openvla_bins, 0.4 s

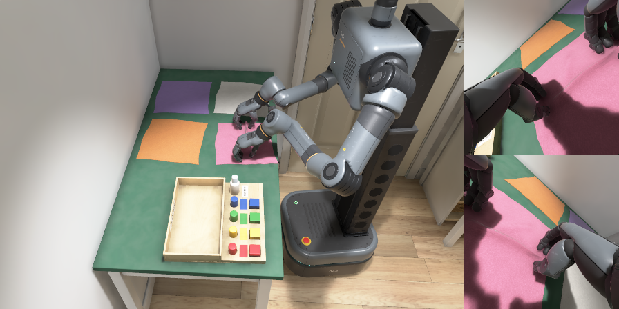R 57 -124 1556, -1 70 71, -100 -4 3, 25, tips 17 28 123, 26 69 124, 6 68 124, -15 69 121. L 57 0 1437, -1 69 72, 100 3 -2, 22, tips 17 -29 123, 25 -67 124, 6 -68 124, -15 -69 121. Base. Camera 1051, 0 -69 -72

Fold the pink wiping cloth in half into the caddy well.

128 128 128 128 128 128 36 129 139 126 127 122 127 128 126 127 128 124 128 128 128 128 129 128 128 69 129 127 128 128 129 128 128 131 127 128 129 128 128 128 128
